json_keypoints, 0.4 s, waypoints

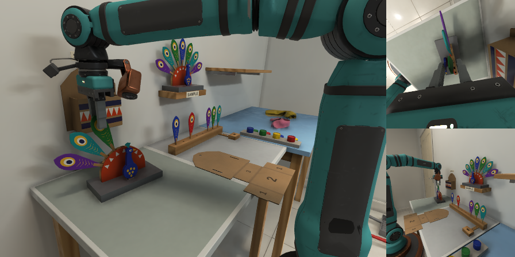R 598 182 998, 0 -2 -100, 99 -14 0, 30. Camera 98 458 1150, 55 -78 -29, -81 -59 4
{"arm": {"points": [598.9, 184.4, 1118.1, 573.8, 185.5, 998.1, 622.9, 178.5, 998.1]}}

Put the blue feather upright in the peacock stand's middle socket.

{"arm": {"points": [597.6, 177.2, 1155.1, 572.4, 177.6, 1035.2, 621.5, 170.8, 1035.0]}}
